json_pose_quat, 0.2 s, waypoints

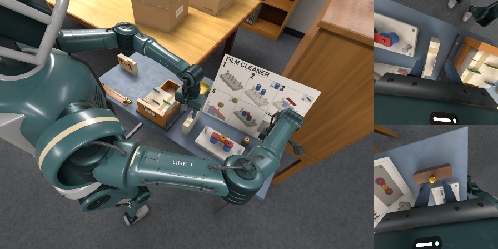R 548 -442 112, -2 -1 -100, -97 -26 2, 33. L 426 -126 128, -1 0 -100, -35 94 0, 48. Base. Camera 74 -459 771, 40 38 -83, 76 -65 7
{"right": {"position": [0.548, -0.442, 0.112], "rotation": [0.012, 0.793, -0.609, -0.004], "gripper": 0.033}, "left": {"position": [0.426, -0.126, 0.128], "rotation": [0.003, 0.178, -0.984, 0.001], "gripper": 0.048}, "base": [0.000, 0.000, 0.000]}

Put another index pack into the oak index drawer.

{"left": {"position": [0.426, -0.126, 0.124], "rotation": [0.002, 0.177, -0.984, 0.001]}}
